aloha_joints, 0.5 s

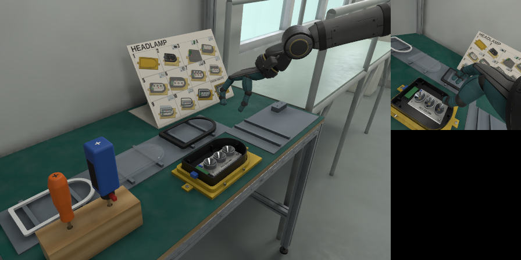R joints 36 53 62 85 -57 29 46, 631 123 181, 2 38 -92, 100 1 2, 43, tips 13 11 105, 20 67 105, 5 67 106. Torso joints 562. Base. Camera 234 693 507, 59 -63 -51, -73 -68 1
[0.623, 0.929, 1.090, 1.478, -0.994, 0.502, 0.795, 0.53, 0.013, 0.011, 0.105, 0.020, 0.067, 0.105, 0.005, 0.067, 0.106, 0.562, 0.000, 0.000, 0.000]

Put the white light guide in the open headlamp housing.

[0.622, 0.929, 1.090, 1.477, -0.994, 0.503, 0.795, 0.53, 0.013, 0.011, 0.105, 0.020, 0.066, 0.105, 0.005, 0.067, 0.106, 0.562, 0.025, 0.048, -0.002]
